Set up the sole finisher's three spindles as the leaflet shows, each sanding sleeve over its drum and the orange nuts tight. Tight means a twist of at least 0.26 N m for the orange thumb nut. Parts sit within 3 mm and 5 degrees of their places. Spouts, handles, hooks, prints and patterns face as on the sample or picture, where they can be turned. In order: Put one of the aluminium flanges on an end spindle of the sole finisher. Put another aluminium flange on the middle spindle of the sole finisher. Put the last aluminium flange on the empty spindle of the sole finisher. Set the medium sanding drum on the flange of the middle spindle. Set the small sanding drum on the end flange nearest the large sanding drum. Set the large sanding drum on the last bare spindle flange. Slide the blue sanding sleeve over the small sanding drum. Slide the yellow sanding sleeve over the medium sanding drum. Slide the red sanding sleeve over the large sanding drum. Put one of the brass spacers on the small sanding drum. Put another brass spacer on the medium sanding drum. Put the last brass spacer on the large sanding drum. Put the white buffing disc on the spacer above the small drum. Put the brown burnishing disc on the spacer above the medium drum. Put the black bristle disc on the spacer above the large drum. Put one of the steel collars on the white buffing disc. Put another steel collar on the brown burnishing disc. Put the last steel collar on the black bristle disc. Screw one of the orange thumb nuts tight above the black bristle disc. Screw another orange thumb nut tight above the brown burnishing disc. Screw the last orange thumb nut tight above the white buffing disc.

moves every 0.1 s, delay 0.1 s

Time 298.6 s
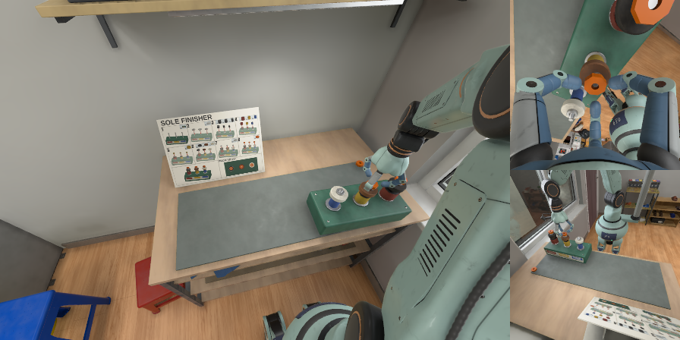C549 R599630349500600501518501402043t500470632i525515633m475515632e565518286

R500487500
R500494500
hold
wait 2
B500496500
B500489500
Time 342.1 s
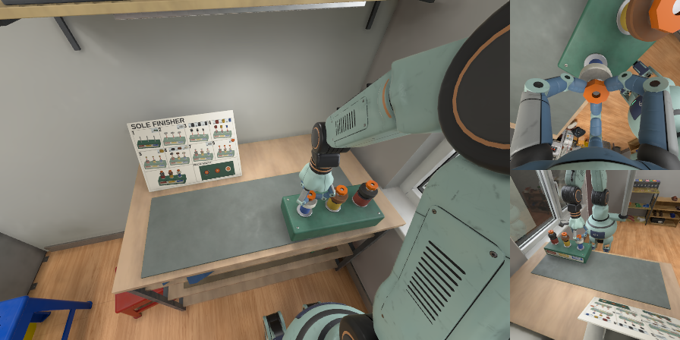C549 R544636338500600500528500404028t500479631i521510631m483512631e548512276

Rt500504498i494497498m505497498
Rt500499500i501500500m500501500
Rt500497500i502501500m498502500
Rt500495500i504502499m496503499
Rt500493501i505504500m494503500
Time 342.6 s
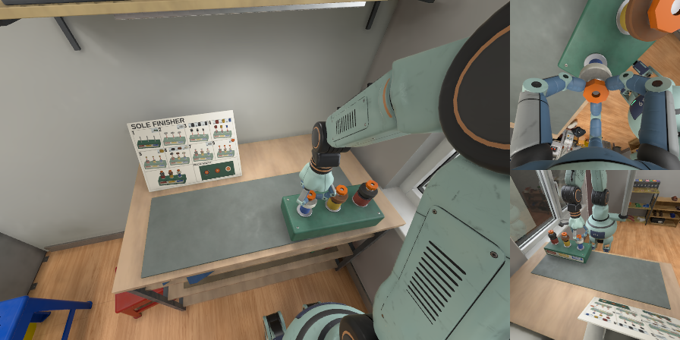C549 R544636338500600500528500404033t500476632i523511632m480513632e548512276

Rt500494501i504504501m494502501
Rt500497500i501502501m496501501
Rt500499500m498500501
hold
hold
R500500500500478500500
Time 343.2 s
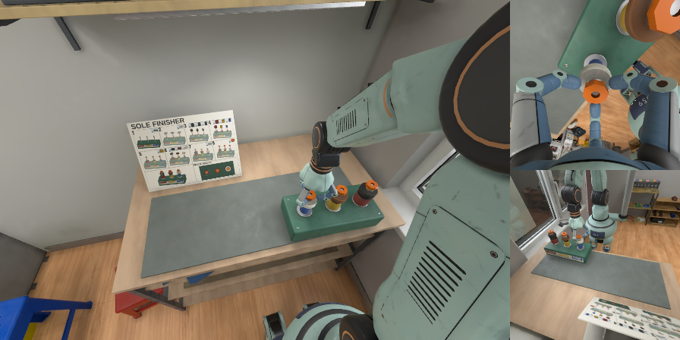C549 R544636338500600500528500404044t500470633i526515632m474515632e548512276

R500500500500456500500
R500500500500448500500
R500500500500448500500
R500500500500447501500
R500500500500448501500t500501500
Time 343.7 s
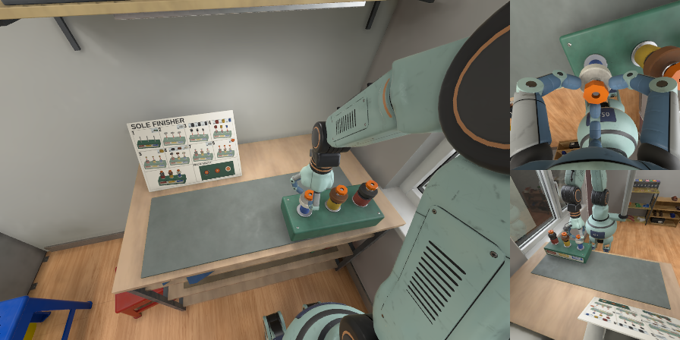C549 R544636338500600500588500453044t500470633i526515632m474515632e548512276

R501500500500447500500t500506498i495497498m506496498
R501500499500451500500t500503500i497499501m502498500
R500500499500469500500t500507498i492496497m508495497
R500500500500489500500t500499501i501501501m500500501
Ri501501501m499501501
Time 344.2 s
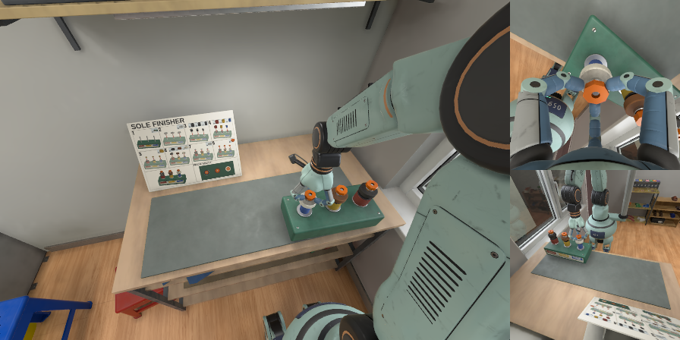C549 R544636338500600500596500528033t500476631i522512631m479512631e548512276

Rt500502501
Rm499501501
Rt500505500
Rt500499500
Rt500505496i491495495m509495495
Rt500511493i483490490m517490489
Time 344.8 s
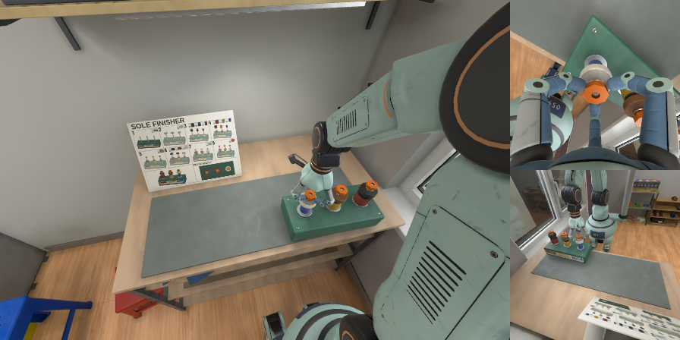C549 R544636338500600500596500528036t500476633i523514632m477513633e548512276

Rt500516490i479488485m521488484
Rt500513493i484490489m517491489
Rt500509495i488493493m512494493
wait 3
R500499501500522500500
R500499501500544500500
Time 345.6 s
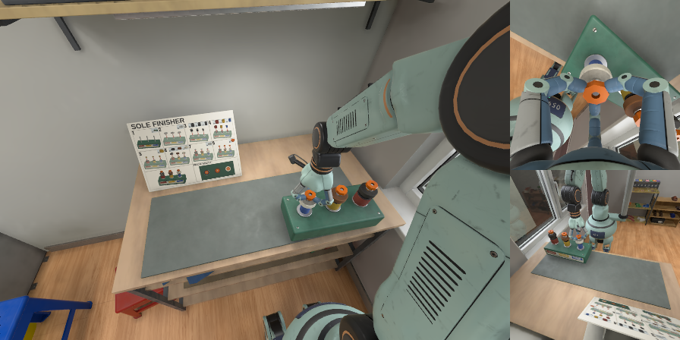C549 R544636338500600500596500528029t500479631i520511631m481511631e548512276

R500500501500552500500t500510494i486493492m513492492
R500500501500553500500t500512493i484492490m514490490
R500499501500554500500t500513492i481492488m515489489
R500499501500551500500t500514491i480492487m515488488
R500500501500539500500
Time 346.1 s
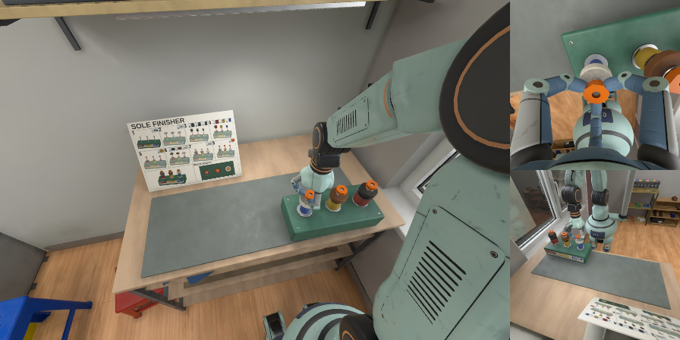C549 R544636338500600500581500442028t500479631i521510631m483512631e548512276

R501499501499526500500m514487488
R501500500500492500500i478494486m512485488
R500500499
Ri478495487m513484488
hold
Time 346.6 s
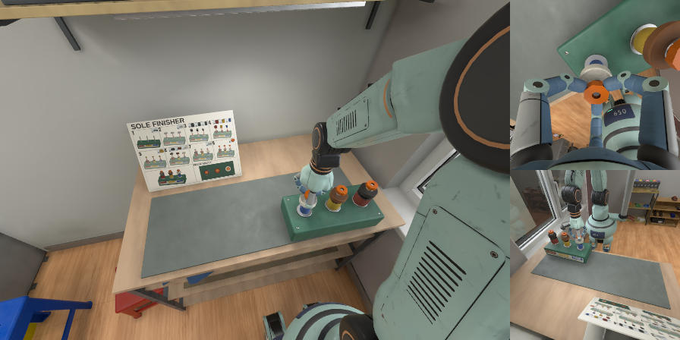C549 R544636338500600501566501425028t500479631i521509631m483513631e548512276

hold
R500500499500510500500
R500500499500519500500
R500500499500515500500
Ri478497487m512483488
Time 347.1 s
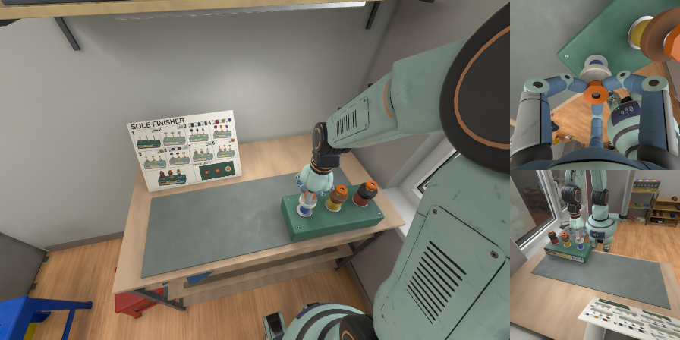C549 R544636338500600501554501416028t500479631i522507631m484514631e548512276

hold
Ri477499487m511481488
R500500499500502500500
R500500499500505500500
R500500499499508500500
R499500499499507500500i476500487m510480488
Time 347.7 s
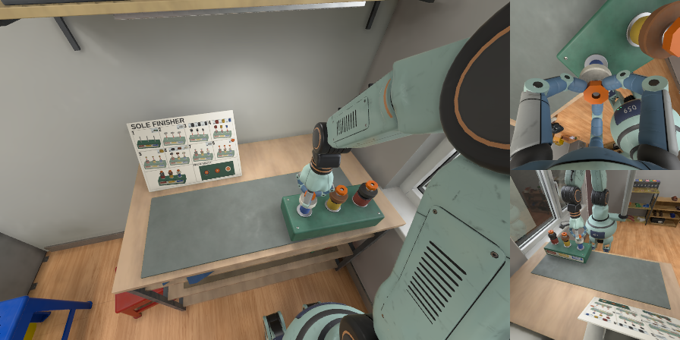C549 R544636338500600501551501414028t500479631i522507630m484514630e548512276

R499500499500504500500
hold
hold
R499500499500504500500
R499500499500507500500i476500486m510479487
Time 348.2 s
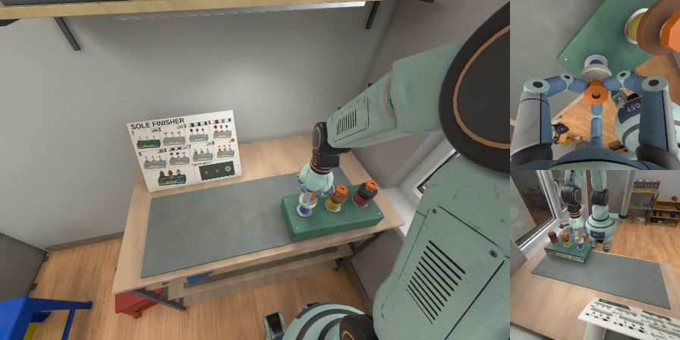C549 R544636338499600500547501412028t500479631i521508631m483513631e547512276

hold
R499500499
Ri477500487
hold
R500500500500500500500
hold
